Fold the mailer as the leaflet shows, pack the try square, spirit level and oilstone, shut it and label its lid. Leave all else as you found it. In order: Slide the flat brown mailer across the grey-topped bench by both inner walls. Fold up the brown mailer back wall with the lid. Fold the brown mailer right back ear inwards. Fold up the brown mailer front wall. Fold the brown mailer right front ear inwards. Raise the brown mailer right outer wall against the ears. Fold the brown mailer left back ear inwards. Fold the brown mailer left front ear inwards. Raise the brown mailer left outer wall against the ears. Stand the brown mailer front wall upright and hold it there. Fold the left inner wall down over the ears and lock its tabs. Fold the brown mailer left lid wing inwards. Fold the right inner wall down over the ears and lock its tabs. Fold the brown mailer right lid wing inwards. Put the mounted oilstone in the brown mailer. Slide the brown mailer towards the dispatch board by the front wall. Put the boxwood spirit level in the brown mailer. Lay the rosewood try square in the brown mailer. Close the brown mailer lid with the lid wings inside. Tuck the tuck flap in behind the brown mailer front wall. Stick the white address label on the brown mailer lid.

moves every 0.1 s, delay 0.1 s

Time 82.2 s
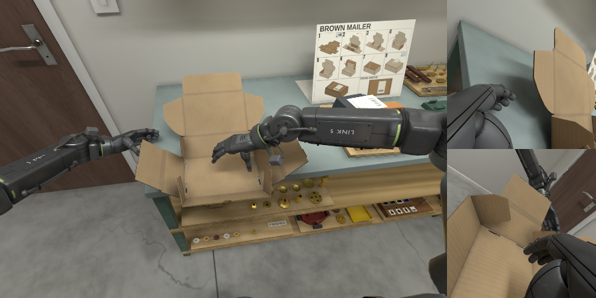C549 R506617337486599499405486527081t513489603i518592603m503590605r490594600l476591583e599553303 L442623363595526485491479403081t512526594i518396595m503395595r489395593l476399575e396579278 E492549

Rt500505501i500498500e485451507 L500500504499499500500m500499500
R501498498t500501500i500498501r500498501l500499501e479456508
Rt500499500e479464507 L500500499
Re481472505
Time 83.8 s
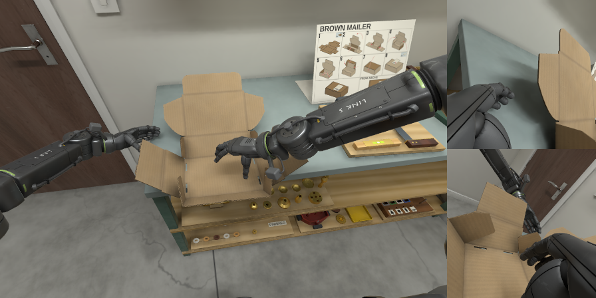C549 R506612331475597501419478554076t513496605i517584606m503585605r490583602l477584588e592527303 L443623365595526486492478403081t512527593i518395594m503394595r489394592l475399575e398579279 E492549

R498499474498519507500t500502499r500496500l500497502e520526496
R497506467498517506500t500507500i500493500m500492500r500492500l500495502e521540498
R497514460498516506500t500510500i500491500r500496500l500497502e519555499
R497520458498514505500t500510500i500494500m500495500r500496500l500495502e514561500
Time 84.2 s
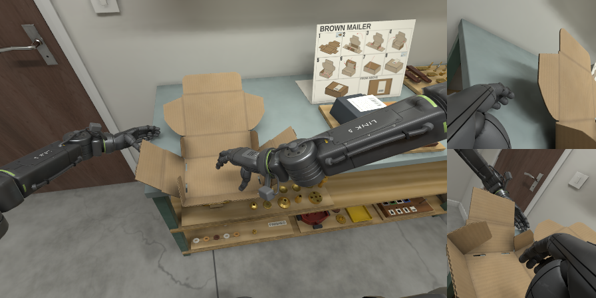C549 R504613321468595505434474571063t513502605i517576606m503577605r490577602l477580590e598539302 L443623365595526486492478403081t512527593i518395594m503394595r489394592l475399575e398579279 E492549

R497520462498512505500t500504500i500497500m500495500r500495500l500492502e508558500
R497519472500510504500t500503500i500497500m500495500l500495501e504551499
R498517487504509504500t500503500i500497500m500495500r500495500l500496500
R498517501509508503500i500493500m500495500r500495500l500500499
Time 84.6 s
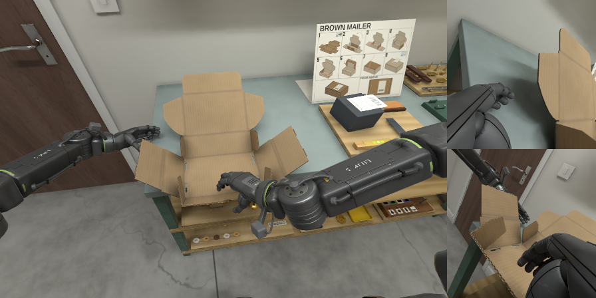C549 R503620311464593509446472579051t513508605i517571606m503572605r490572602l478570593e600557302 L443623365595526486492478403081t512527593i518395594m503394595r489394592l475399575e397579279 E492549

R498518509511508503500t500503500i500496500m500495500r500495500l499501499
R498518512512508503500t500504500i500496500m500495500r500495500l499498498
R498517511512508503500t500504500i500495500m500495500r500495500l499496498
R499514510511507502500t500504500m500495500r500495500
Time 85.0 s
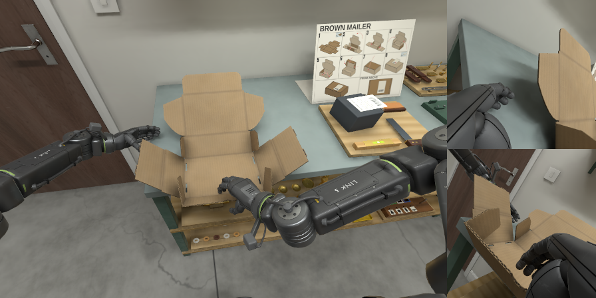C549 R502626315463589527455458579039t513513605i517564606m503565605r490565602l477565592e598567302 L443623365595526486492478403081t512527593i518395594m503394595r489394592l475399575e397579279 E492549

Rt500504500l499500499
R500504502t500506499i500496499l500499500
Rt501514497i500492498m500496499l500499500
Rt500501500i501500500m500499500l500499500
